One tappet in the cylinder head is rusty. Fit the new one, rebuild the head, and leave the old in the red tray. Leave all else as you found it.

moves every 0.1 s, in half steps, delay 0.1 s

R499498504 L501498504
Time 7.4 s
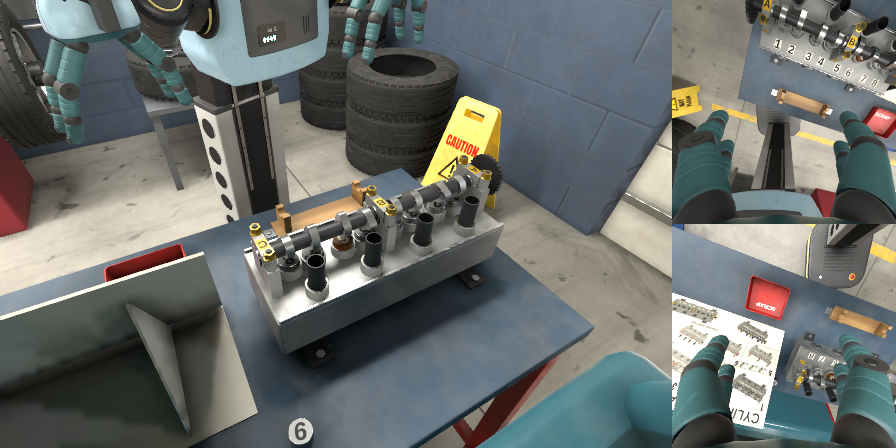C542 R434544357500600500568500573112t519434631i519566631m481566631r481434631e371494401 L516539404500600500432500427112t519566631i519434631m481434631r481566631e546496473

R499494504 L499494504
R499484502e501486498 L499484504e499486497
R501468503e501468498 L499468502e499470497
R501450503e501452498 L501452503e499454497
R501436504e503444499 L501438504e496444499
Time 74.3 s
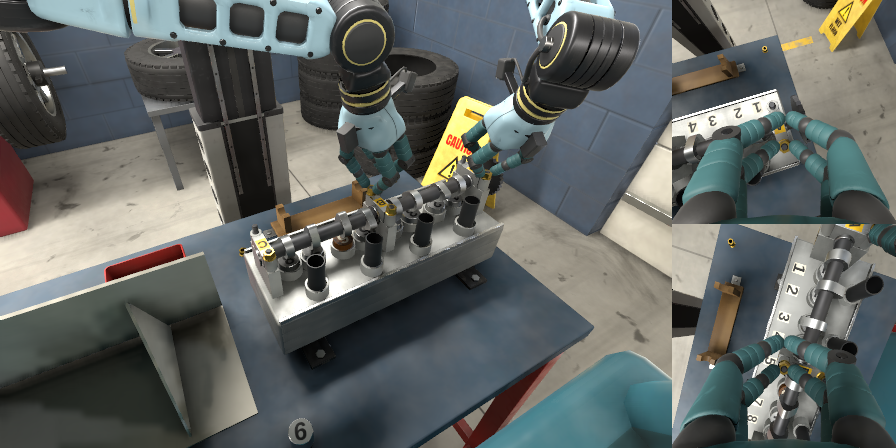C542 R513575367520596520572499431000t519493630i519508629m481512630r481488630e428506344 L556575378492587548598499518000t519509630i519493628m481488630r481514631e565508427

R489500505502442501500t500501499i500498499 L486500496481366485500t500489495i500516492m500519491r500479490
R493502503502478501500 L488500497486402488500t500487494i500518490m500522489r500477489
Rt500499500i500501500m500497499r500503499 Lt500492496i500511494m500518491r500482491
Lt500499500i500501500m500508497r500492497
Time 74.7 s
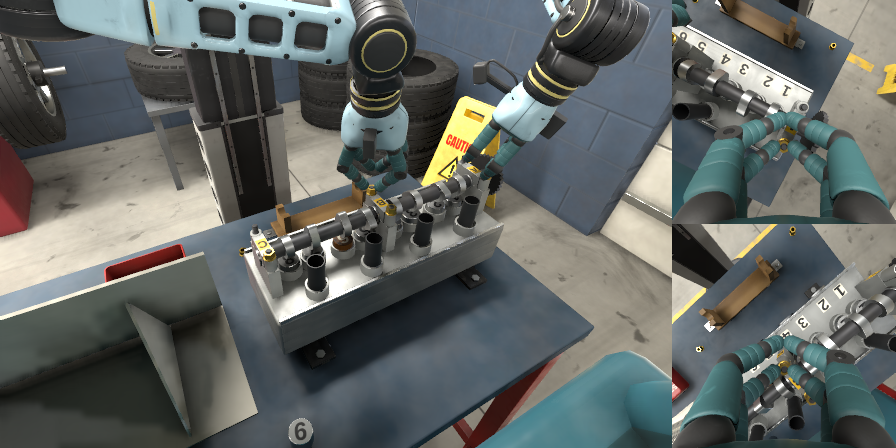C542 R511575368506596528598499480000t519493629i519507629m481512630r481488630e432508346 L553575376470593519552499585000t519507628i519496627m481488630r481512630e572508441

Rt500501500i500498499m500494498r500506498 L496500499500494500500t500504501i500495502m500502499r500498499
Lt500504502i500495502
Rt500502499
Lt500495498i500506497m500511495r500488495
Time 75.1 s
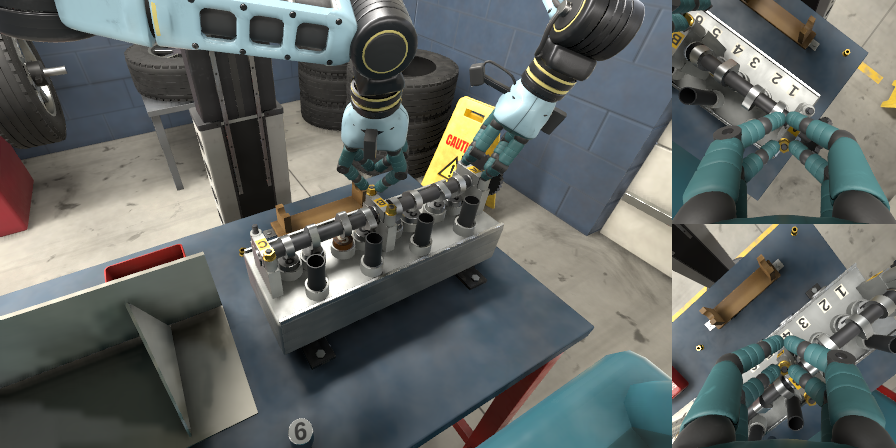C542 R511575368506596528598500480000t519493630i519507629m481512630r481488630e432508346 L553575376469594515544500590001t519510629i519493629m481488630r481513630e572508443

Lt500488495i500516492m500519491r500480491
Rt500500499i500499500r500505498 Lt500490495i500515492r500481491
Rt500496501i500503501m500499499r500501499 Lt500500499i500502498m500509496r500490496
Rt500491502i500509502m500504501r500496501 L499500502500502500500t500509502i500489502m500498500r500501500
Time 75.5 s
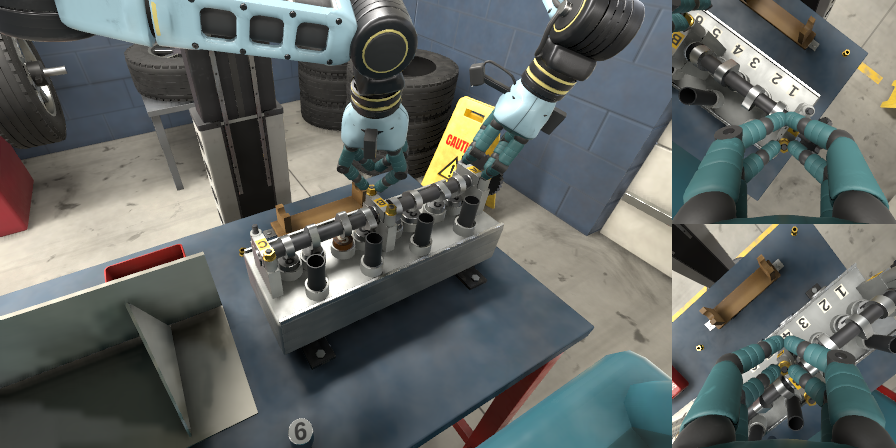C542 R511575368506596528598500480000t519493629i519507629m481512630r481488630e432508346 L553575376469594515544500590000t519507628i519496627m481489630r481512630e572508443

R497500501502504501500t500490502i500511502m500506501r500494501 Lt500513503i500484504m500493501r500506501
R497498501t500492501m500506501r500493501 L496498502500504500500t500510502m500493501r500507501
R499494502500506500500 L496494502500504500500t500505501i500492502m500494501r500506501
R499492502500516500500m500502500r500498500 L498490503501514503500m500497501r500503501
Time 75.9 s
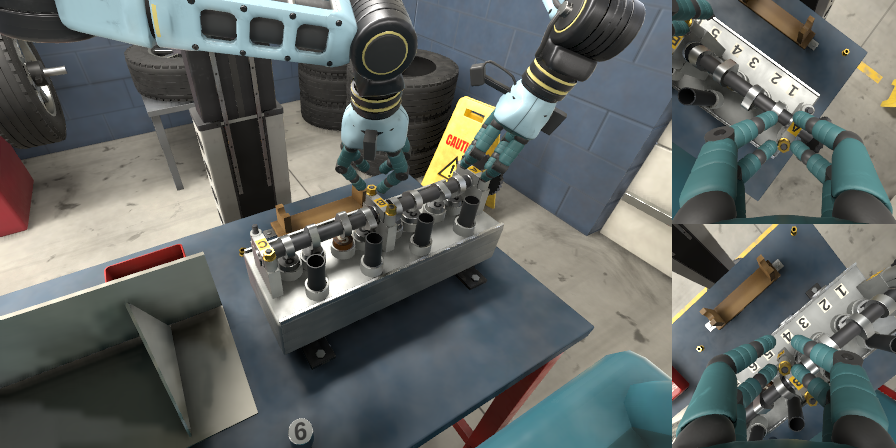C542 R511575368506596529598500479017t519483631i519516631m481517631r481484631e432508346 L553576376469594516545500589018t519518631i519484630m481484630r481516631e572508442

R500488500500532500500 L499486504502530504500m500499500r500501500
R502488497500558500500 L502486504506558509500r500499500
R506488494500592500500 L505486503511592512500t500499500m500501500
R507492493500618500500 L508490503517618514500i500501500e461494410
